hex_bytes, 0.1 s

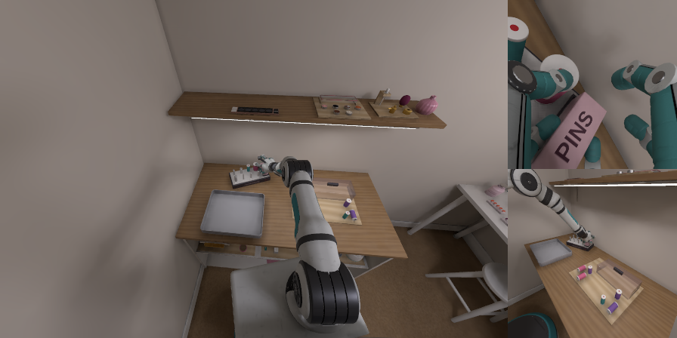R 66 913 901, -37 56 74, 93 23 29, 69, tips 0 -43 146, 40 -13 147, 25 34 147, -25 34 146, -40 -13 146. Base. Camera 1822, 0 73 68, 100 0 0

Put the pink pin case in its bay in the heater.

8047FC7FF8008008008988007D280082D7F380081A8268007DA82D8037C87ED803800800800
